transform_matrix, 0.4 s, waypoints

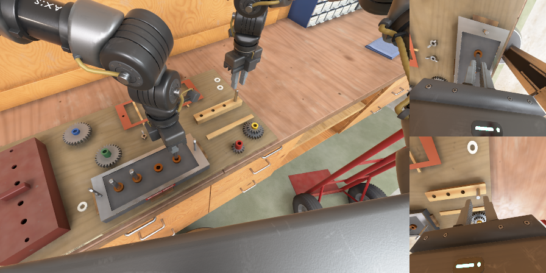R 604 -208 128, 0 0 -100, 42 -91 0, 26. L 386 34 128, 0 0 -100, -94 -35 0, 11. Base. Head -9 57. Camera 120 -12 565, 54 -9 -84, -16 -99 0
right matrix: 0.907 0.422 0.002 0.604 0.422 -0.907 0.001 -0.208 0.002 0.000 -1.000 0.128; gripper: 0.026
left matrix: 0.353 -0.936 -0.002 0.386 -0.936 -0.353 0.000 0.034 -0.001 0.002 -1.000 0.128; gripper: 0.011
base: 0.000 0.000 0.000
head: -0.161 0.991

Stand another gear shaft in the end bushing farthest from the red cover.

right matrix: 0.907 0.422 0.001 0.604 0.422 -0.907 0.000 -0.208 0.001 0.000 -1.000 0.128
left matrix: 0.353 -0.936 -0.001 0.385 -0.936 -0.353 -0.001 0.033 0.000 0.001 -1.000 0.126; gripper: 0.000
